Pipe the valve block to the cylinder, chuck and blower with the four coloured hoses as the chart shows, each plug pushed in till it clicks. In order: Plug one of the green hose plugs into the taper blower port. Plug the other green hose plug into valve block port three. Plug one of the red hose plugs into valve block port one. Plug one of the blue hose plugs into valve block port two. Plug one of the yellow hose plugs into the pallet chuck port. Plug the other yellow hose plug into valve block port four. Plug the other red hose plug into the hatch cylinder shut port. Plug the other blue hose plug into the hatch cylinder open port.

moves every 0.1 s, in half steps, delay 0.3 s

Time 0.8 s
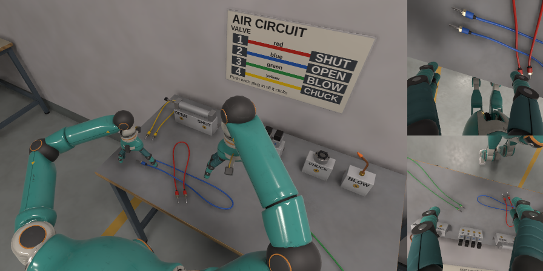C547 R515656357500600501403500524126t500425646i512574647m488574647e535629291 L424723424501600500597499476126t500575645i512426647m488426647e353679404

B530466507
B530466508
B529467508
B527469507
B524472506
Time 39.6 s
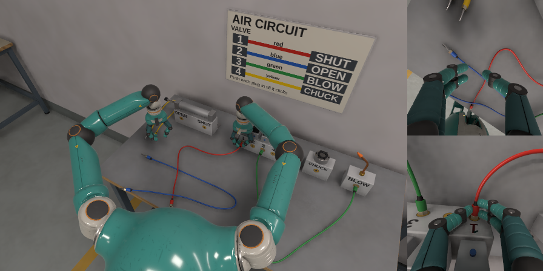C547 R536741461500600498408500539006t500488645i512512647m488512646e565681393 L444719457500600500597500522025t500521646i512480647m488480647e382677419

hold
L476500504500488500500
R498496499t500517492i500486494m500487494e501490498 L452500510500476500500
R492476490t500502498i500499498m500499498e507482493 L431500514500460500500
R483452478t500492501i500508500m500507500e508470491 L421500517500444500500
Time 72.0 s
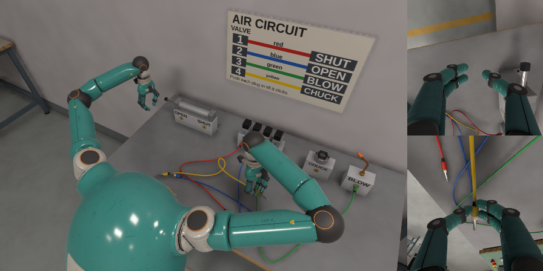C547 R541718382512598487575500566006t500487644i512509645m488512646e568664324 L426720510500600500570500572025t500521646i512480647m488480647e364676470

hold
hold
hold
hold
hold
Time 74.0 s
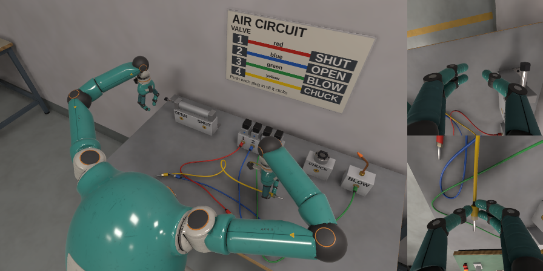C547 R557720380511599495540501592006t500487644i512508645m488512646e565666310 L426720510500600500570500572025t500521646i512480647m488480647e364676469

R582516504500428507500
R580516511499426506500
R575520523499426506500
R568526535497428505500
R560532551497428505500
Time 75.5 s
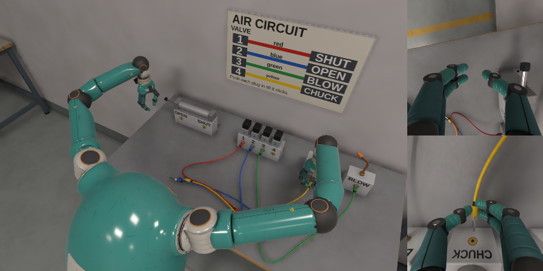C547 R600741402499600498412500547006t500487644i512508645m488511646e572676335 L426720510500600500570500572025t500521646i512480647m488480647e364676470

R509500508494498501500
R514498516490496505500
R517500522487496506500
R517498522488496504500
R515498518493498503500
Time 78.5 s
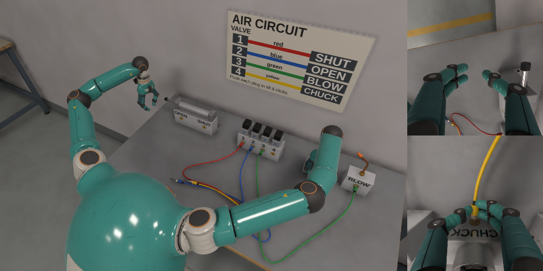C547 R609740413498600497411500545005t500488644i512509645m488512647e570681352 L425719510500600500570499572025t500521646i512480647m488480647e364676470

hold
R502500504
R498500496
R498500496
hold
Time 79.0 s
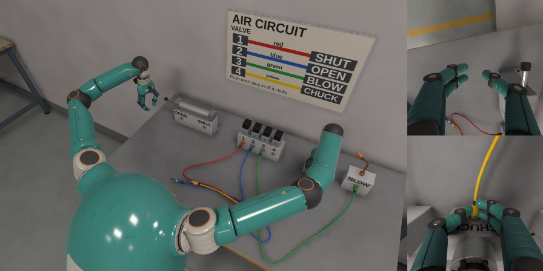C547 R610740416498600498410500544005t500488644i512509645m488512647e569682356 L425719510500600500570500572025t500521646i512480647m488480647e364676470

R498500499
hold
hold
hold
hold
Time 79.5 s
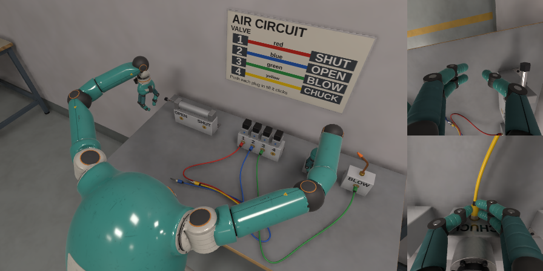C547 R610740416499600499410500545005t500488644i512509645m488511647e570681353 L426720510500600500570500572025t500521646i512480647m488480647e364676470

hold
hold
hold
hold
hold
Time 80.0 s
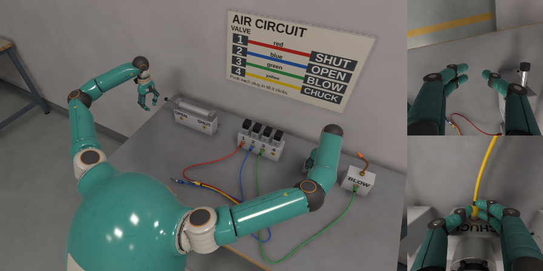C547 R610740415499600499410500545005t500488644i512509645m488511647e570681353 L426720510500600500570500572025t500521646i512480647m488480647e364676470

hold
hold
hold
hold
hold
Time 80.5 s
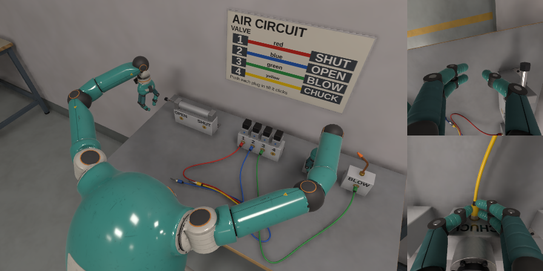C547 R610740415499600499410500545006t500487644i512509645m488512647e570681353 L426720510500600500570500572025t500521646i512480647m488480647e364676470

Ri500488495m500485493
Rt500510496i500494498m500491496
Rt500499500i500504501m500502499
Rt500492501i500511502m500508500
Rt500491501i500512502m500509500
Rt500491501i500510501m500508500
Rt500496500i500504500m500504500
Rt500499500m500501500
R497496498t500501500
R484478492e501482479
R463462487e503470464
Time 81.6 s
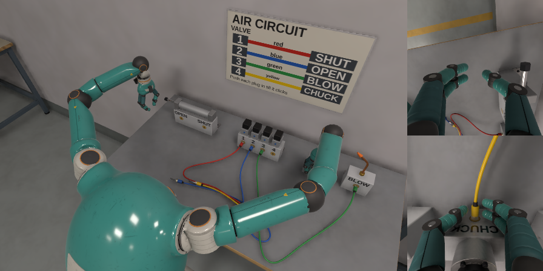C547 R609740415499600499410500545026t500478645i512521647m488521646e570681353 L426720510500600500570500572025t500521646i512480647m488480647e364676470

R430462488e503466450
R402474496500502500500
R384480502
R378488505501504503500
R374492507
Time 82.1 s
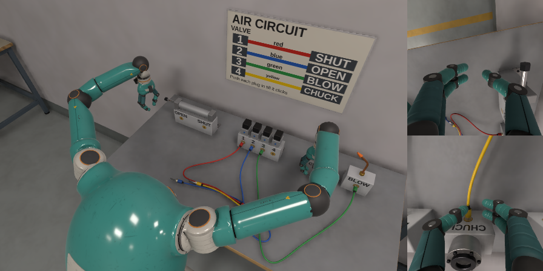C547 R598734413500600499411500545025t500479645i512521646m488521646e571674343 L426720510500600500570500572025t500521646i512480647m488480647e364676469

R374496510501502503500
R375498513501502503500e494488513
R372500513501504503500
R373500512
R373502512501502503500
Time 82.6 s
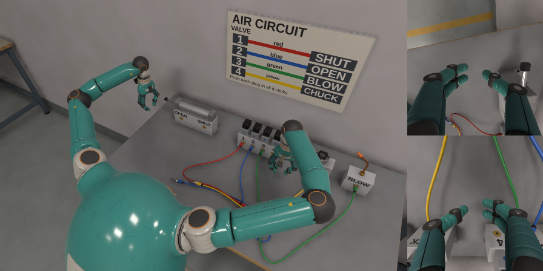C547 R565731415499600500412500547025t500479645i512521646m488521646e570671341 L426720510500600500570500572025t500521646i512480647m488480647e364676470

R375502513501502503500e489494556
R375502513501502503500e484488565
R375500513502504501500
R375502513
R375502513501502503500
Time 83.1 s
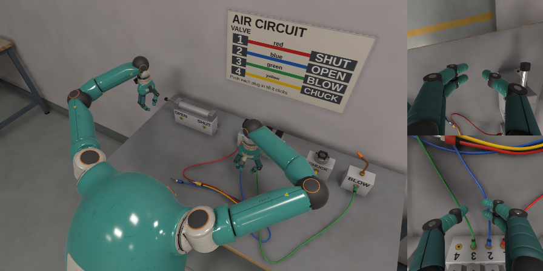C547 R530731418498600500413499549025t500479645i512521646m488521646e567670355 L426720510500600500570500572025t500521646i512480647m488480647e364676470

R376502511501502503500
R375502513501502503500e444488588
R375504513501502503500e432486588
R378506512
R388508511
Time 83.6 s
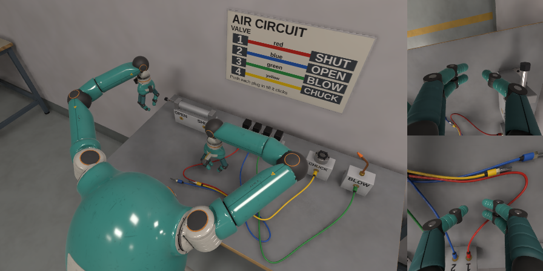C547 R500732421498600501414498551025t500479645i512521646m488521646e559669374 L426720510500600500570500572025t500521646i512480647m488480647e364676470

R410516508
R439520505
R470514503502502501500
hold
hold
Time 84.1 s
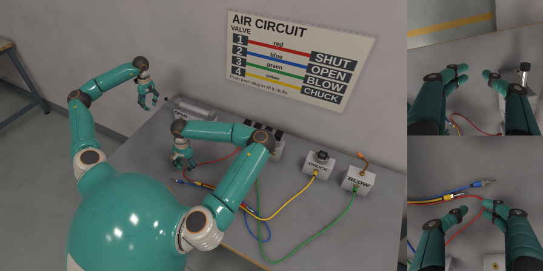C547 R469734424498600501414498552025t500479645i512521646m488521646e539667396 L425720510500600500570500572025t500521646i512480647m488480647e364676470

hold
R494516499
R487532499502498501500
R487542499
R491542499e491520511
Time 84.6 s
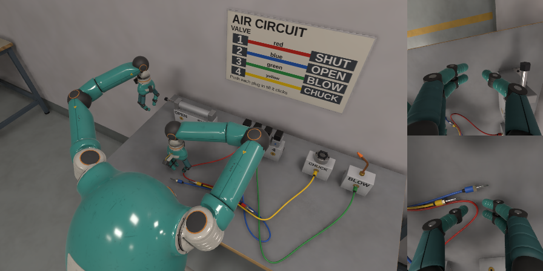C547 R465736425497600502415497553025t500479645i512521646m488521646e536668398 L426720510500600500570500572025t500521646i512480647m488480647e364676470

R496538500e496516507
R498532499499500502500e497516505
R500524500
R500518500500498500500
R499508494500486500500
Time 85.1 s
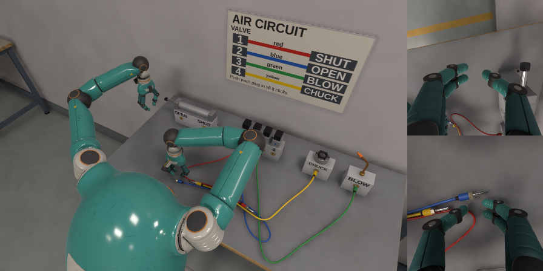C547 R462746424497600502415496552025t500479645i512521646m488521646e534673401 L426720510500600500570500572025t500521646i512480647m488480647e364676469

R498504487500470500500
R499500483500456500500
R498500480500446500500
R497500477500436500500
R497500475500430500500e501498498
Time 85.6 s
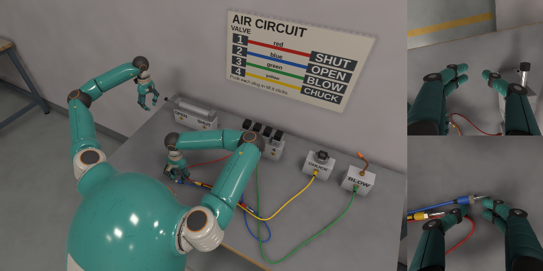C547 R462750423496600501409496542024t500479645i512521646m488521646e534676401 L426720510500600500570500572025t500521646i512480647m488480647e364676470

R497500475500430500500
R497500477500436500500
R498502480500448500500
R499500486500458500500
R508500502500466500500
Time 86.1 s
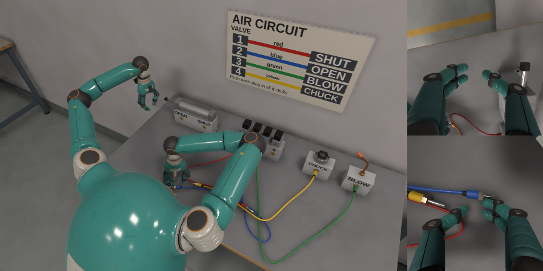C547 R462750417496600499401496484024t500479645i512521646m488521646e535677401 L426719510500600500570500572025t500521646i512480647m488480647e364676469

R517500518500470500500
R522500532500470500500
R525500543500470500500
R521500550500470500500
R516500554500472500500
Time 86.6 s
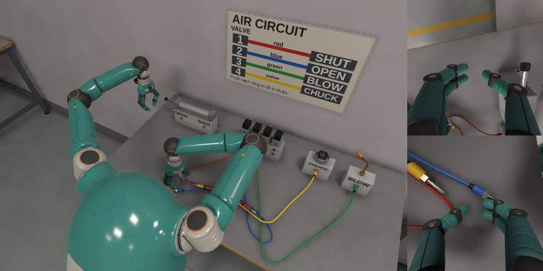C547 R463750416497600498415496447025t500479645i512521646m488521646e536678400 L426720510500600500570500572025t500521646i512480647m488480647e364676469

R513502555501474498500
R513502552503476499500e491500506
R509500543502482501500
R509496531500486500500t500498501
R508476510500488500500
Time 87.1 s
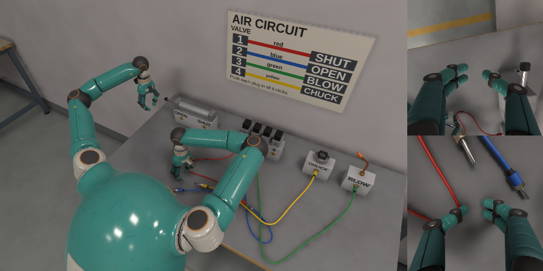C547 R468750430498600497435496424024t500480645i512521646m488521646e536680401 L426720510500600500570500572025t500521646i512480647m488480647e364676470

R509454485502488501500t500498501
R525446459502484501500
R541452441502480501500
R553464429502476504500t500500499e560476441
R555478426502476504500e566480430
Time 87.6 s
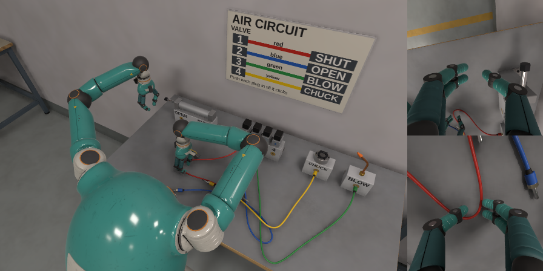C547 R471744433497600497446496416025t500478646i512521646m488521646e539676398 L426720510500600500570500572025t500521646i512480647m488480647e364676470

R549486436501480503500
R539492449499484502500
R522496471499490502500
hold
R500500500
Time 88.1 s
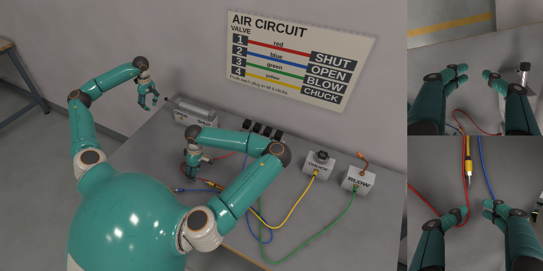C547 R483736416495600499462497407025t500478645i512521646m488521646e553672384 L426720510500600500570500572025t500521646i512480647m488480647e364676470

hold
R502500501
R517506499507500497500
R536512499513498494500
R547518496517498492500
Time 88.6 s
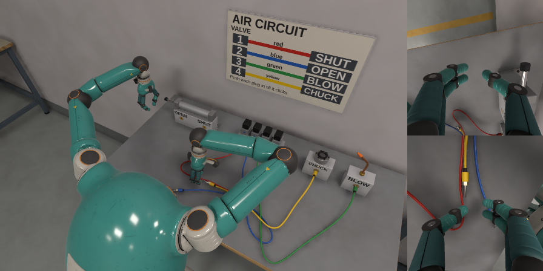C547 R486736413494600499466497406025t500478645i512521646m488521646e556672380 L426720510500600500570500572025t500521646i512480647m488480647e364676470

R550520498520498491500
R543526498519498493500
R533530499513498494500
R519534500507498497500
R504534500
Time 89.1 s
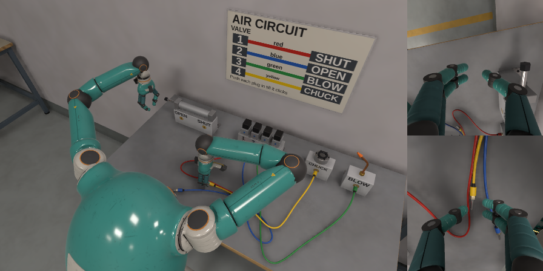C547 R497740413500599512468512406025t500478645i512521646m488521646e563675370 L426720510500600500570500572025t500521646i512480647m488480647e364676470

R500528500
R498518499
R499508494500502500500
R496502491500504500500
R493500484500504500500
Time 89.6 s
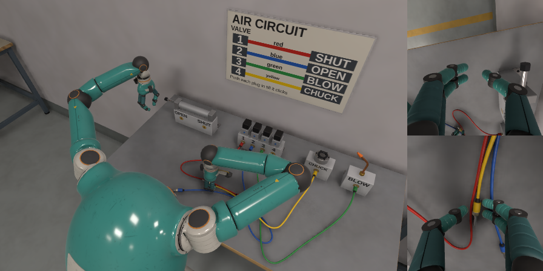C547 R500748413502599517469516406025t500478645i512521646m488521646e564679368 L426720510500600500570500572025t500521646i512480647m488480647e364676470

R492500479500504500500
R492500479497506501500
R493500481493504503500
R496504491482504506500e497494505
R501506498473504509500
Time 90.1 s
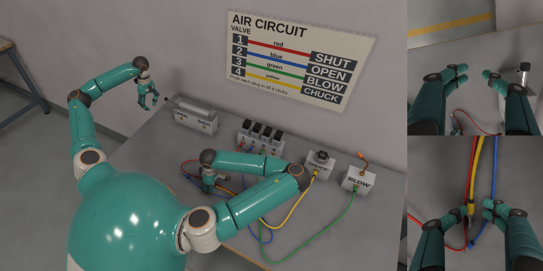C547 R499749409503599517467516407025t500478645i512521646m488520646e564680368 L426720510500600500570500572025t500521646i512480647m488480647e364676470

R502508501476502509500
R501512498484500507500t500501501
R501508498491500504500
Ri500501501
hold
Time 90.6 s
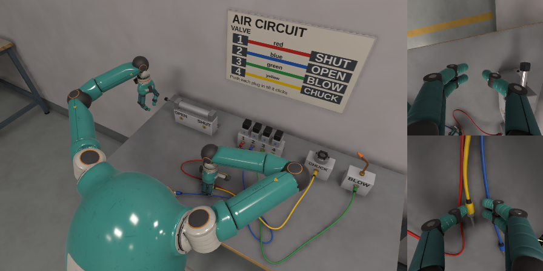C547 R498750407497600501463500407025t500478645i512520646m488520646e564679369 L426720510500600500570500572025t500521646i512480647m488480647e364676470

Ri500501501
R503506499502498501500
R511502497502490504500i500502501
R517498496501482506500
R514502497501486506500
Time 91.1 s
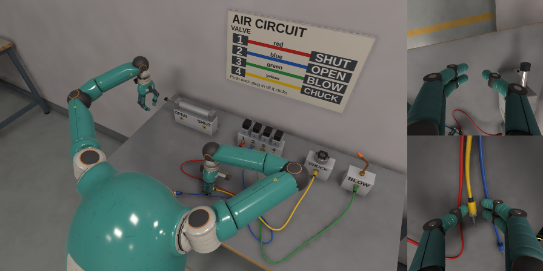C547 R498750407496600497463496407024t500479646i512520646m488520646e563680370 L426720510500600500570500572025t500521646i512480647m488480647e364676470

R506508499i500501501
hold
hold
Rt500500499
hold
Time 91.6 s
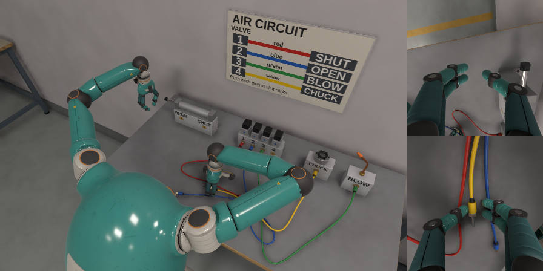C547 R500750406492600498471495404024t500479646i512521647m488520646e566680366 L425720510500600500570500572025t500521646i512480647m488480647e364676469

R503506499i500500501
R509502501
R515498502
R513502501
R506508501
R502508501
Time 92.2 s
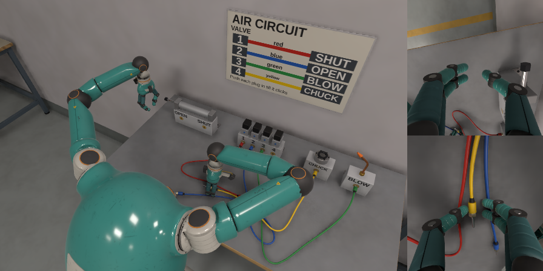C547 R501750406492600497472495404024t500479645i512521647m488520646e566680365 L425720510500600500570500572025t500521646i512480647m488480647e364676470

Ri500499500
Rt500500501
hold
R503506499i500498500
R512502500
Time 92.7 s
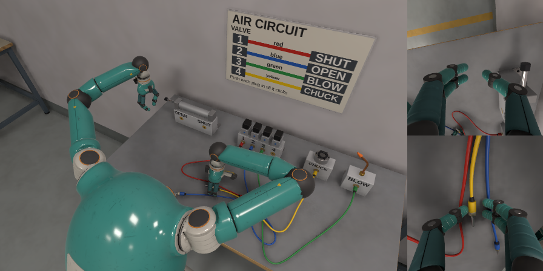C547 R502750407492600497472495404025t500479645i512521647m488520646e566680364 L425720510500600500570500572025t500521646i512480647m488480647e364676469

R518500502t500499500
R513502501
R506508501
Ri500499499
R503508499
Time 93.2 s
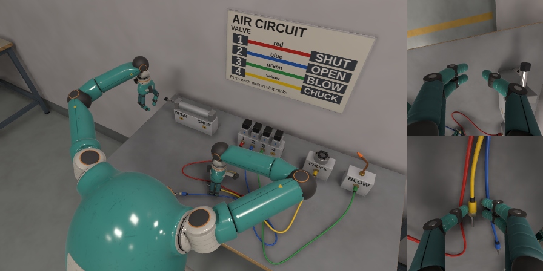C547 R505750407492600498472496404024t500479646i512520647m488520646e567680362 L426720510500600500570500572025t500521646i512480647m488480647e364676470

hold
Rt500498501i500499500
R503506499
R509502501
R516498500
R513502501
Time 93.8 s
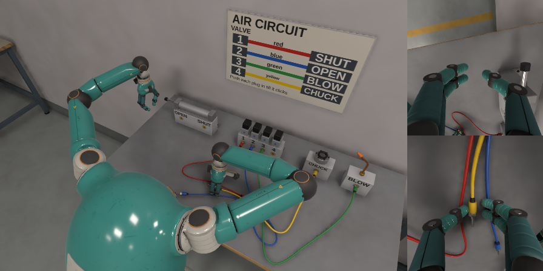C547 R505750407492600498472496404024t500479645i512520646m488520646e567680362 L425720510500600500570500572025t500521646i512480647m488480647e364676469

R504508500
Ri500501500
Rt500499500
hold
hold
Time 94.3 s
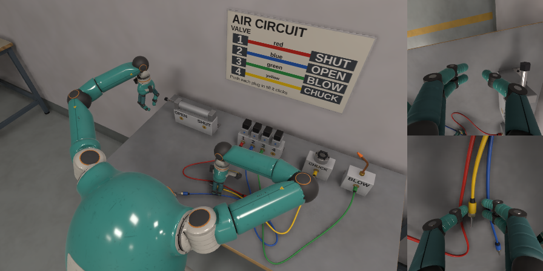C547 R507750407492600499472496404024t500479645i512520646m488520646e568680360 L425720510500600500570500572025t500521646i512480647m488480647e364676469

R501506498i500501501
Rt500499501
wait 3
R500494500
R500478500
R499454502
R500440500
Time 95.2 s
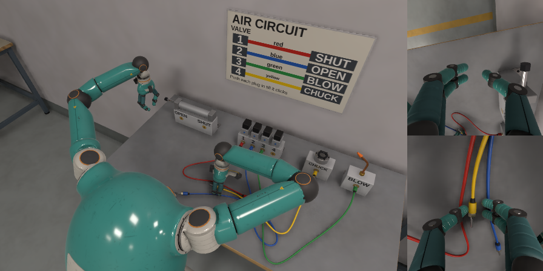C547 R507750407492600498472496404024t500479645i512520647m488520646e568680360 L425720510500600500570500572025t500521646i512480647m488480647e364676470

R500450500t500501499i500500499e493468496
R500468500
hold
R500498500
hold
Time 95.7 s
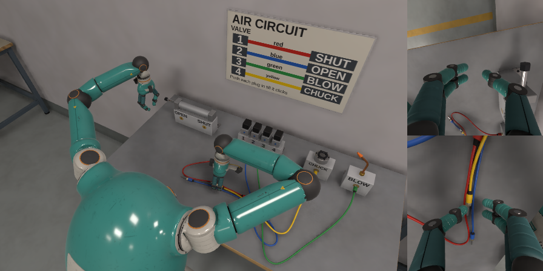C547 R507738407492600498472496404025t500478646i512521647m488520646e567673359 L426719510500600500570500572025t500521646i512480647m488480647e364675469

hold
hold
hold
hold
hold
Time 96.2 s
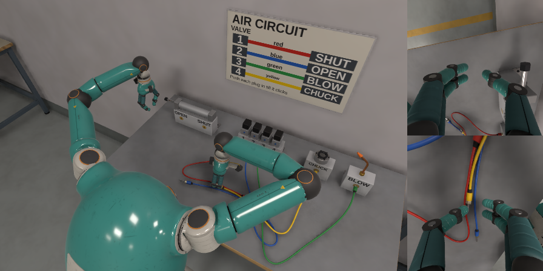C547 R507737407492600498472496404024t500479645i512521646m488520646e567673359 L426720510500600500570500572025t500521646i512480647m488480647e364675469

hold
hold
hold
hold
hold
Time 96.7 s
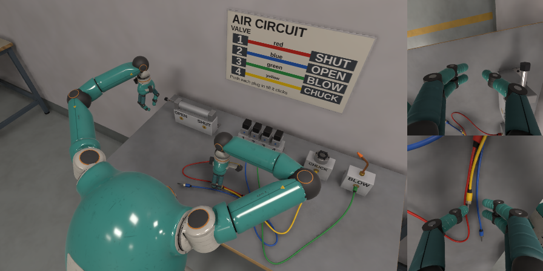C547 R507737407492600498472496404024t500479645i512521646m488520646e567673359 L426720510500600500570500572025t500521646i512480647m488480647e364675469

hold
hold
hold
hold
hold
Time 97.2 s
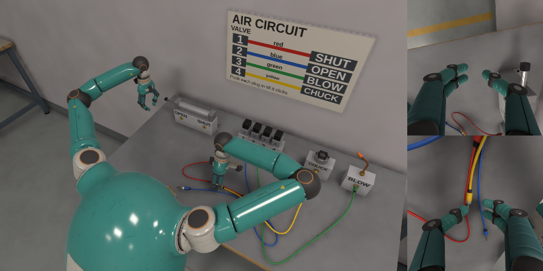C547 R507737407492600498472496404024t500479645i512521646m488520646e567673359 L426720510500600500570500572025t500521646i512480647m488480647e364675469

hold
hold
hold
hold
hold
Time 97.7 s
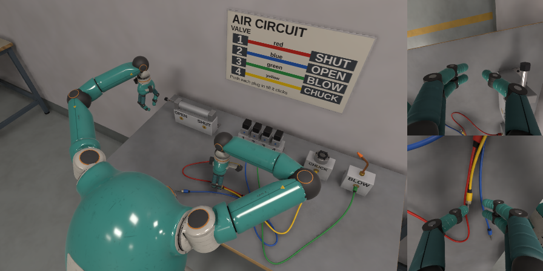C547 R507737407492600498472496404024t500479645i512521646m488520646e567673359 L426720510500600500570500572025t500521646i512480647m488480647e364675469

hold
hold
hold
hold
hold
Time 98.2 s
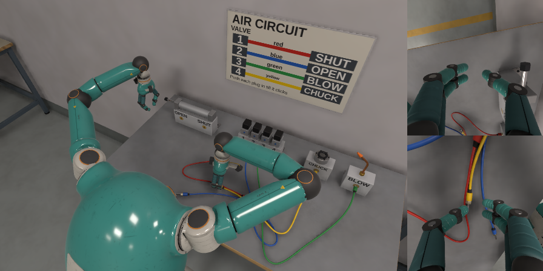C547 R507737407492600498472496404024t500479645i512521646m488520646e567673359 L426720510500600500570500572025t500521646i512480647m488480647e364675469

hold
hold
hold
hold
hold
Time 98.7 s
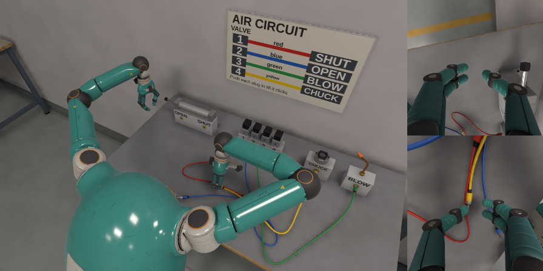C547 R507737407492600498472496404024t500479645i512521646m488520646e567673359 L426720510500600500570500572025t500521646i512480647m488480647e364675469

hold
hold
hold
hold
hold
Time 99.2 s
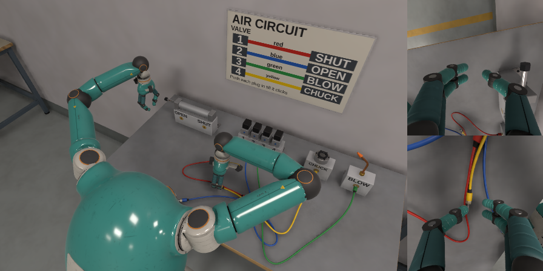C547 R507737407492600498472496404024t500479645i512521646m488520646e567673359 L426720510500600500570500572025t500521646i512480647m488480647e364675469

hold
hold
hold
hold
hold
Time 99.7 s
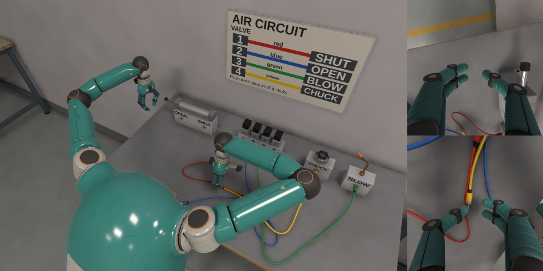C547 R507737407492600498472496404024t500479645i512521646m488520646e567673359 L426720510500600500570500572025t500521646i512480647m488480647e364675469

hold
hold
hold
hold
hold
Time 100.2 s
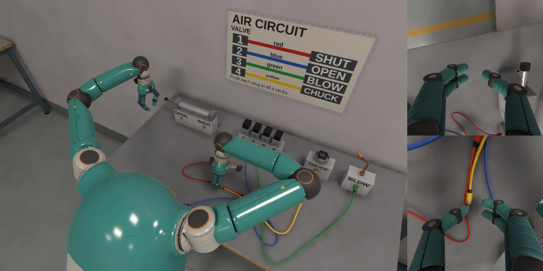C547 R507737407492600498472496404024t500479645i512521646m488520646e567673359 L426720510500600500570500572025t500521646i512480647m488480647e364675469

hold
hold
hold
hold
hold
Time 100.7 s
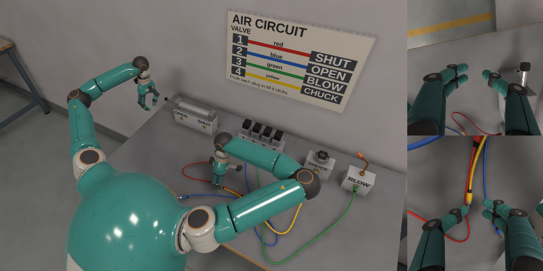C547 R507737407492600498472496404024t500479645i512521646m488520646e567673359 L426720510500600500570500572025t500521646i512480647m488480647e364675469

hold
hold
hold
hold
hold
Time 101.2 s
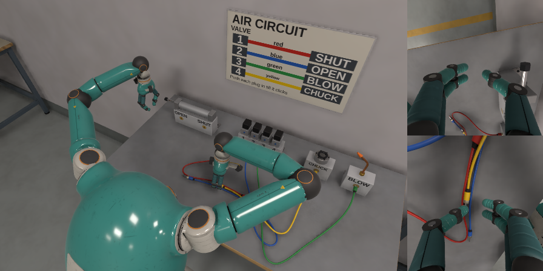C547 R507737407492600498472496404024t500479645i512521646m488520646e567673359 L426720510500600500570500572025t500521646i512480647m488480647e364675469

hold
hold
hold
hold
hold
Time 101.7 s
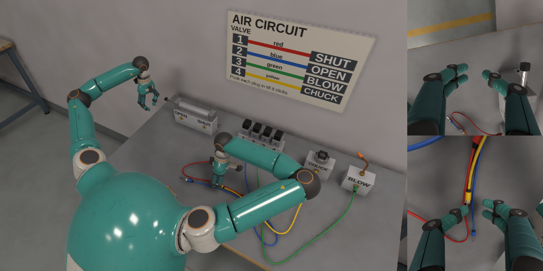C547 R507737407492600498472496404024t500479645i512521646m488520646e567673359 L426720510500600500570500572025t500521646i512480647m488480647e364675469

hold
hold
hold
hold
hold
